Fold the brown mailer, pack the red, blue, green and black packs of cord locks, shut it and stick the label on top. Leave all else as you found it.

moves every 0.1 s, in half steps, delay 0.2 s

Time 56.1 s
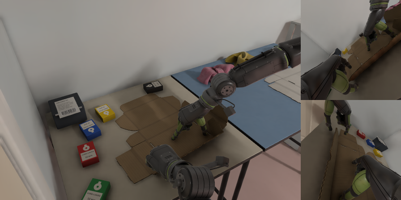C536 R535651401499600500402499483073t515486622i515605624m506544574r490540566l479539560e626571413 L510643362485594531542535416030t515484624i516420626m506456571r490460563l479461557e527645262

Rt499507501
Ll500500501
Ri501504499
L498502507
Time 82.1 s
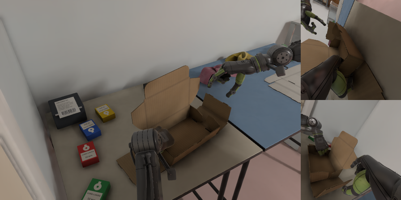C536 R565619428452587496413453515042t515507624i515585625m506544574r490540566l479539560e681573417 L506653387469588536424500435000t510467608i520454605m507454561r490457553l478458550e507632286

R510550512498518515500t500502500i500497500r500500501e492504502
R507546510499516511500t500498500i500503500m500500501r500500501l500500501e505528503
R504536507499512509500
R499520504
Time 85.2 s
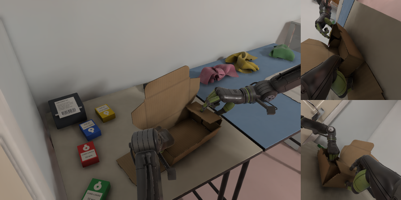C536 R552635414429570490431429488020t514523624i515572625m506544570r490540562l478539556e664578420 L506653387469588536424500435000t510467608i520454605m507454562r490457553l478458550e507632286

R489502493508474493500i501494499
R493502496505482496500t503507499
hold
R495502497
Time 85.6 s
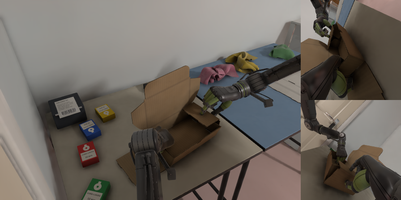C536 R551635412436574480434433466017t515524624i515570625m506544570r490541562l478539556e655572420 L506653387469588536424500435000t510467608i520454605m507454562r490457553l478458550e507631286

R496502499499500498500r500500499
Rm500500499l501501499
Rt503507499
hold
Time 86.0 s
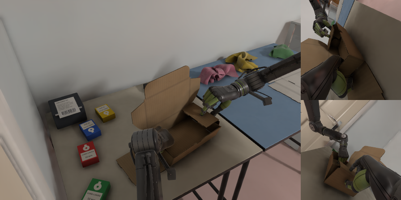C536 R551635411437575478435434462017t515525624i515570625m506544570r490541562l478539556e653571420 L506653387469588536424500435000t510467608i520454605m507454562r490457553l478458550e507632286

R498502499499504498500
R497502497500508494500t503506499e517502501
R498500494501516489500t501503500i500498500
R500500492501522483500t500499500i500501500e532496501
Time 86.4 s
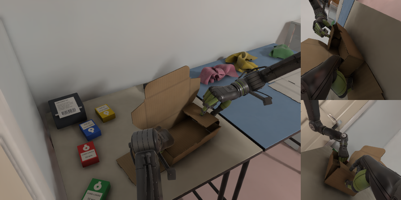C536 R551635411438576480433435463016t515525624i515570625m506544569r490541561l479540556e653571420 L506653387469588536424500435000t510467608i520454605m507454562r490457553l478458550e507632286

R501498491502528479500t500497500i500502500e534496500
R501498491503530476500t500499500i501500500
R502500493503530476500t500499500i500501500
R502500493503528476500
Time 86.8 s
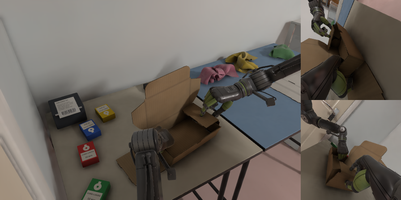C536 R552635410446584491420445475019t514523624i515572625m506544569r490541561l479540556e659570420 L506653387469588536424500435000t510467608i520454605m507454562r490457553l478458550e507632286

R502502493502528479500t501491500i500509500m500500502r500500502l500500501
R502504493503528482500t500495500i500506500m500500503l500500502
R502504493504526486500t500490500i500512500m500500504
R500502494503526491500t500498500i500505500r500500502l500500502
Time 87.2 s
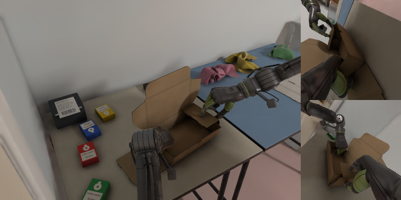C536 R553635408459591502409460492026t515519624i515577625m506544570r490541562l479540556e663572420 L506653387468588536424500435000t510467608i520454605m507454562r490457553l478458550e507632286

R500502494505526494500t501492500i501511500m500500502
R500504494505524494500t501497500i501505500r500500502
R500504494505524494500t500492500i501510499r500499501l500499501
R500502494505526494500t500496500i500505500r500499501
